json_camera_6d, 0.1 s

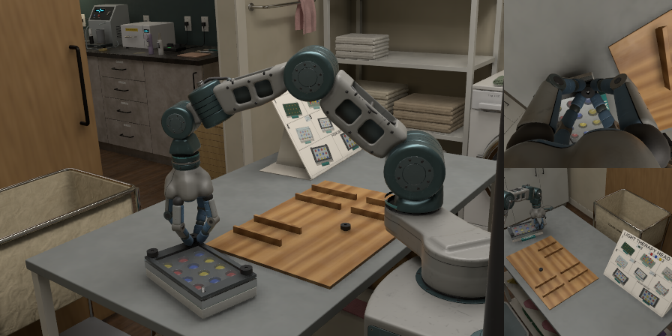R -130 147 1348, 5 95 32, 91 9 -41, 19, tips 0 -19 157, 19 0 157, 0 19 157, -19 0 157. Base. Camera 634, -5 -95 -32
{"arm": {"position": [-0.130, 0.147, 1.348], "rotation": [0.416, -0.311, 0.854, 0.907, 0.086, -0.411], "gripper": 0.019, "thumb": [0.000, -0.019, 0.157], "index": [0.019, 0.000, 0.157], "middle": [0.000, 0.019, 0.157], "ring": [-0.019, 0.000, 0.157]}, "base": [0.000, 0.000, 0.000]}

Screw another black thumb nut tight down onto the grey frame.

{"arm": {"position": [-0.131, 0.146, 1.348], "rotation": [0.683, -0.264, 0.681, 0.728, 0.183, -0.660], "gripper": 0.004, "thumb": [0.000, -0.010, 0.153], "index": [0.004, 0.000, 0.150], "middle": [0.000, 0.004, 0.149], "ring": [-0.004, 0.000, 0.150]}, "base": [0.000, 0.000, 0.000]}
